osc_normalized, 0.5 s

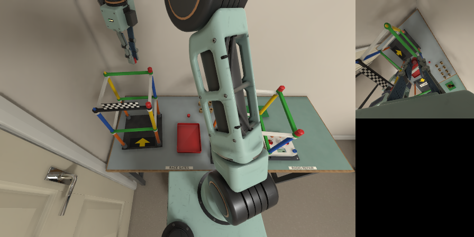R 517 317 450, 0 0 -100, 92 -39 0, 18. Base. Head 0 57. Camera -11 135 807, 54 0 -84, 0 -100 0

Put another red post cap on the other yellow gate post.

[0.000, 0.000, 0.000, 0.000, 0.000, 0.000, 0.82, 0.000, 0.339, -0.001, 0.000, 0.000]
